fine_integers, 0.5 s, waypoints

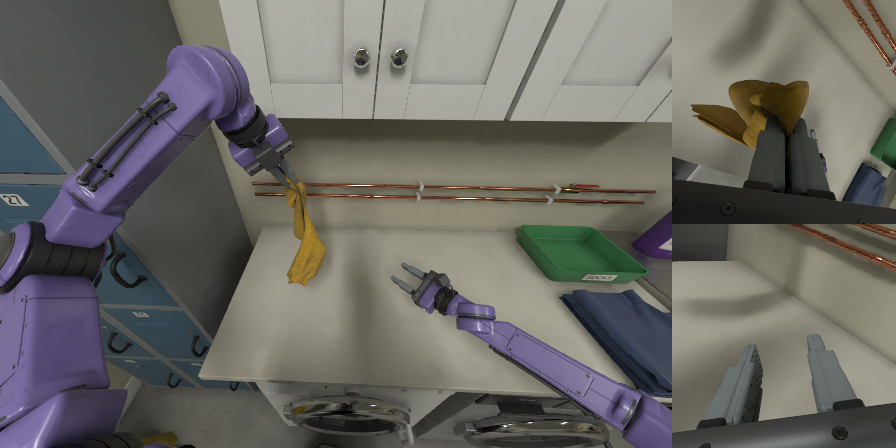R 576 -89 134, 63 75 -21, 75 -51 43, 40. L 527 198 443, 43 -23 -87, 49 -75 44, 8. Base. Head 11 40. Camera 133 17 674, 75 15 -64, 20 -98 0
57571,-8933,13439,-17792,-13925,-17893,3992,52734,19777,44338,25926,8507,4917,783,0,0,0,2005,6996

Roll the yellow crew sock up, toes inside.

57553,-8869,13400,-17814,-13852,-17911,3992,55108,13117,48338,24138,9943,5287,537,0,0,12,2002,6997
